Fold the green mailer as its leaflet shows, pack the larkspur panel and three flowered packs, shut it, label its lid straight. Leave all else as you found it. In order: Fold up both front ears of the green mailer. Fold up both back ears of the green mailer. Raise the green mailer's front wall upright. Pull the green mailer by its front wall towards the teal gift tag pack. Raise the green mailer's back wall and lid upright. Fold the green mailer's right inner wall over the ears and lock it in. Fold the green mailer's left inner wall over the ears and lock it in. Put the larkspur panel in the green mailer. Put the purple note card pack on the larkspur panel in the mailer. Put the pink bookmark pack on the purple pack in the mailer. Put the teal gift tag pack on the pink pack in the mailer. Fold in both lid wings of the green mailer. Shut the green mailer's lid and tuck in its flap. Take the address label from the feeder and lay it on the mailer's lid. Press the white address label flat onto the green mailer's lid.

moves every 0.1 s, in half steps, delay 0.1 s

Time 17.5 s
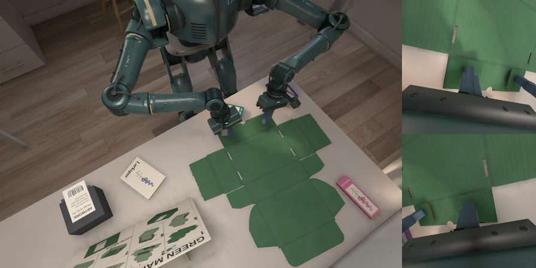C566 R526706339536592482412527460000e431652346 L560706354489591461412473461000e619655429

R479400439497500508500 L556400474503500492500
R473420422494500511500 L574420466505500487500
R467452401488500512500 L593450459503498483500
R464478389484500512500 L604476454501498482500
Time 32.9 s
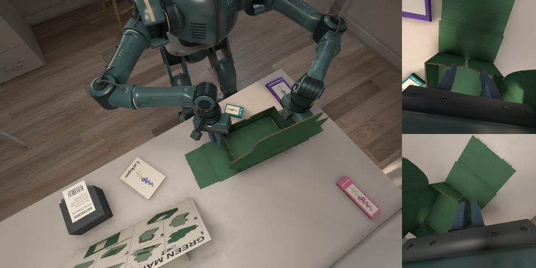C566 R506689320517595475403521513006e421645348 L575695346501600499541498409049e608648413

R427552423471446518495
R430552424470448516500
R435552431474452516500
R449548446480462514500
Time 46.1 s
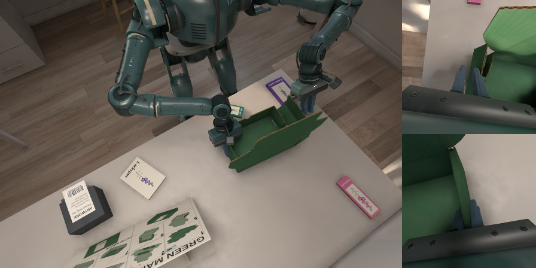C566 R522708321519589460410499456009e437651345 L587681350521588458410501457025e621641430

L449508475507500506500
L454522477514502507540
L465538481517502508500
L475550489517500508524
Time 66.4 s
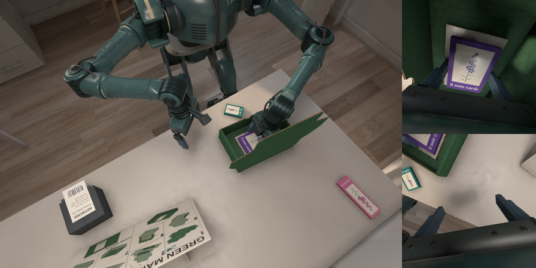C566 R489678329516598494467500406108e409638354 L549708335484598492544500410083e596650403

hold
hold
hold
hold
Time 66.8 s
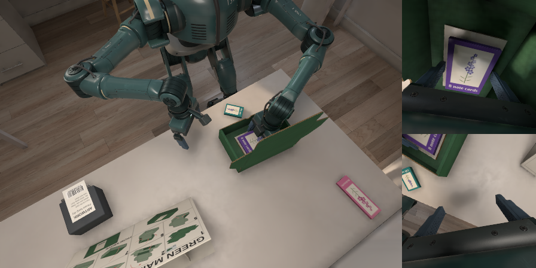C566 R489678329516598494467500406108e409638354 L549708335485599492544500410096e596650403

R500500500
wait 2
L496452506
L497404512499502498500
L501388517497510497500
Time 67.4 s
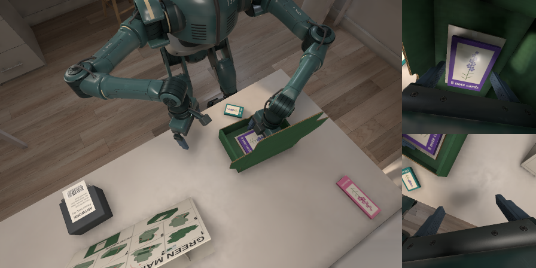C566 R489678329516598494467500406108e409638354 L549699336486599492544499410096e597645403

L510412526497522493500
L522442534493536485500e526454523
L531466543491546480500e533466529
L535480548490554478500
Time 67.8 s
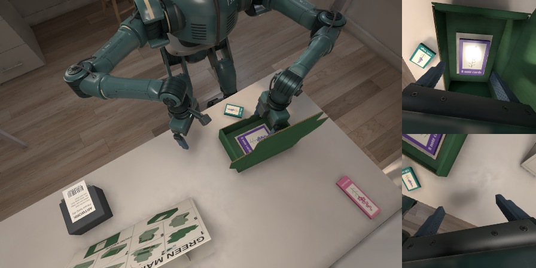C566 R489678329516598494467500406108e409638354 L553685343493599490521491403096e602636408

L536486549490558478500
L539488550489558476500
L539486550489558476500
L538486549489558476500
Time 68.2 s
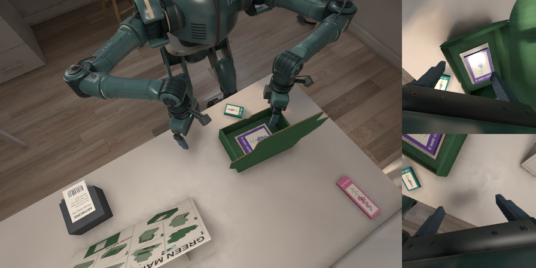C566 R489678329516598494467500406108e409638354 L560682352502599483483484403096e608634414

L535486548489558476500
L535486548489558476500
L535486548489558476500
L535486548489558476500
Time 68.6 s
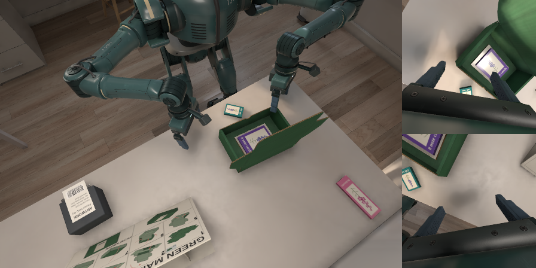C566 R489678329516598494467500406108e409638354 L568679363510595470436483425096e619632429

L535486548489558476500
L533486548489558476500e535500581
L533486548490558478500e532502589
L533484548489558476500e528508595
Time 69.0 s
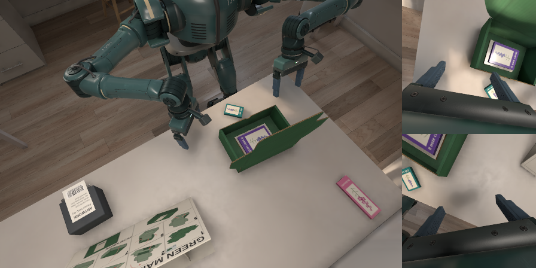C566 R489678329516598494467500406108e409638354 L575676374510590458409491460096e626632446

L529486544490554478500e520508590
L517492527493534485500e512508559
L507498510
L500500500500502500500
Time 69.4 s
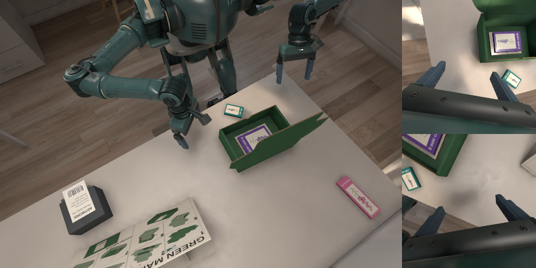C566 R489678329516598494467500406108e409638354 L579674380508586450401500485096e629634458

hold
L500500500
hold
B499500494
B499501483
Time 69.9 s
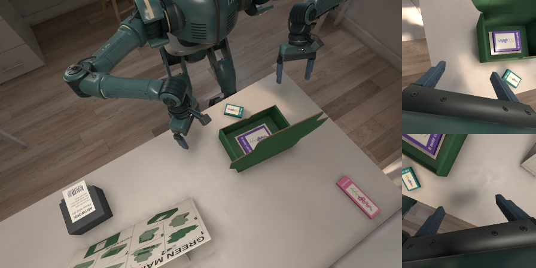C566 R488678330516599494466500406108e408638355 L579674379507586450401500485096e629634458

B498501469
B497502457
B496502447
B496503438
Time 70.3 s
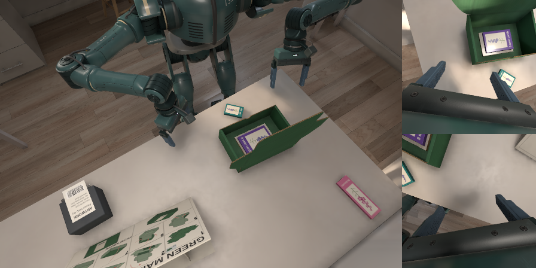C566 R474678333515598492455500410108e397638367 L569674372501586450400500497096e629634444

B495503430
B495503425
B494503422
B494503421
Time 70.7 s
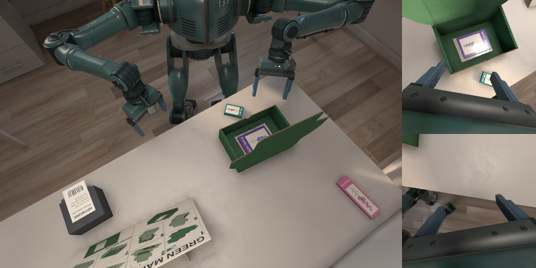C566 R448678342513598489437500422108e381638392 L550674360491587451402500518096e623634418

B494504422
B495504425
B495503430
B496502437
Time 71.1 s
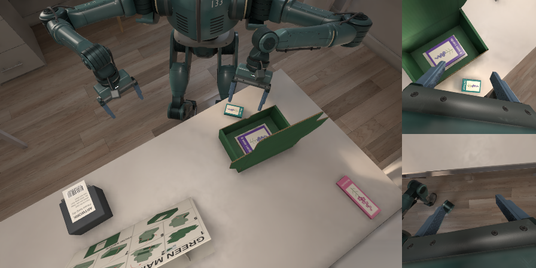C566 R425678358511598486422500438108e370638422 L528674353480587454408500540096e612634393

B496502446
B497502457
B498502469
B499501481
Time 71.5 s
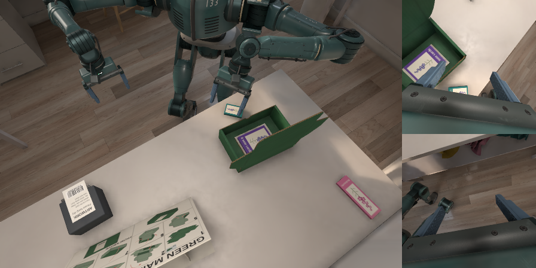C566 R413678370509598485414500449108e367638440 L514674351474587457414500551096e603634379

hold
hold
hold
hold
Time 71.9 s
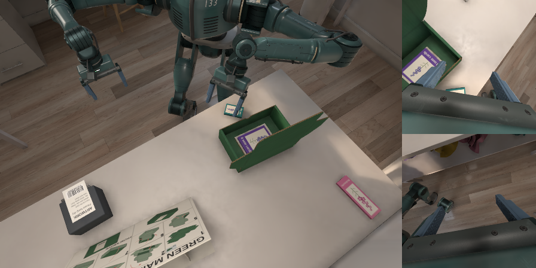C566 R412678371509598485413500450108e367638442 L513674351474586457415500553096e602634378

hold
L548484493500490500497
L597468486498480501500
L621460486498476501497
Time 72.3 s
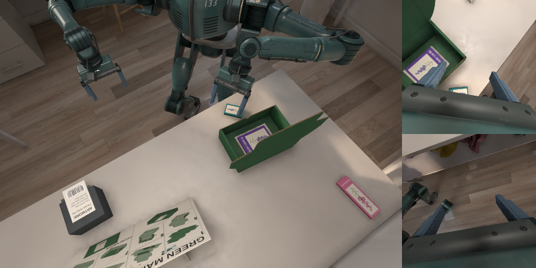C566 R411678371509598485413500450108e367638442 L519672350476586456413500548093e604634380

L619462485498476501494
L616462484498476501500
L619462485497476499497
L619462485497476499500
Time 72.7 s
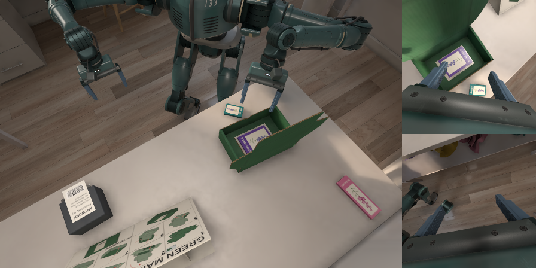C566 R412678371509598485413500450108e367638442 L548662346484585450405500530084e621640404

L619462485498474501497
L619462485498474501500
L617462486497476499497
L616466484497476499500e507516534
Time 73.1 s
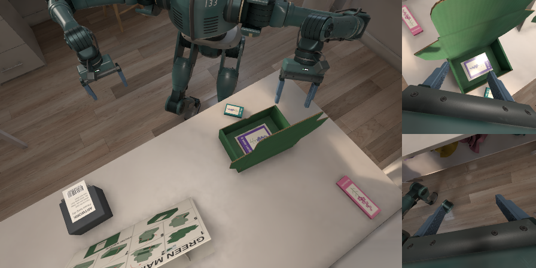C566 R412678371509598485413500450108e367638442 L573654343493584447401500513078e625644417

L612470481497476499500e505516524
L604482472497476499500e501510517
L595496463497474499497e502500508
L582516449497474499500e497500499
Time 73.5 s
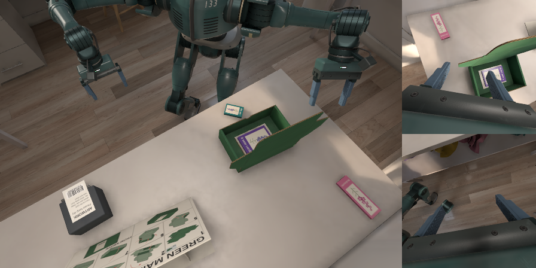C566 R412678371508598485413500450108e367638442 L595650337503583445400500495075e626646421

L571536439497474499500
L556552426497476499500
L548566418499476498500
L542572415497476499500
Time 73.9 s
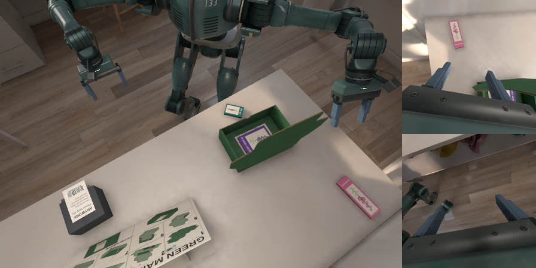C566 R412678371508598485413500450108e367638442 L607658325511583445402500480075e626645419

L541576413497474497500
L540578411497474497500
L538578410497476497500
L539578412496476500500
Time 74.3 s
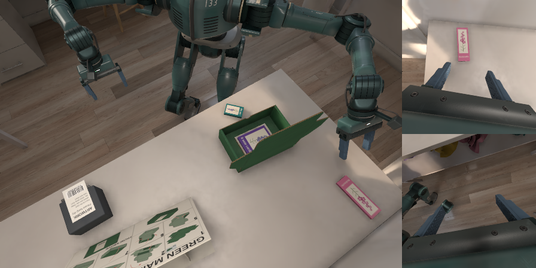C566 R412678371508598485413500450108e367638442 L616674307522582448407501462075e623643409

L539576414496476500500
L539576412497476497500
L535572418497478497500
L520546447497486499500
